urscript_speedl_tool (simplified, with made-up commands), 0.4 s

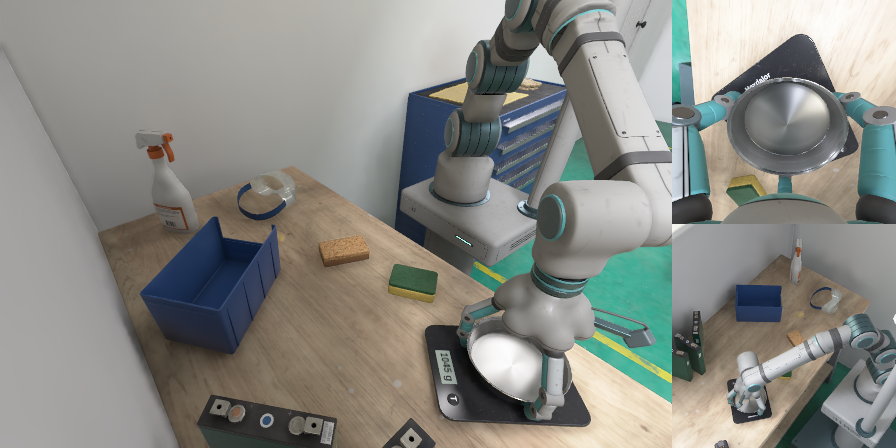R 282 505 316, 3 100 0, -91 3 -42, 129, tips 0 -72 179, 62 38 179, -66 41 179. Camera 546, -1 59 81, 100 2 0

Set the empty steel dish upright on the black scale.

speedl(in_tool([-0.003, 0.000, 0.001, 0.00, 0.00, 0.00]), a=5)
rq_move(33)
set_thumb([0.000, -0.044, 0.001])
set_index([0.049, 0.023, -0.004])
set_middle([-0.036, 0.019, 0.000])
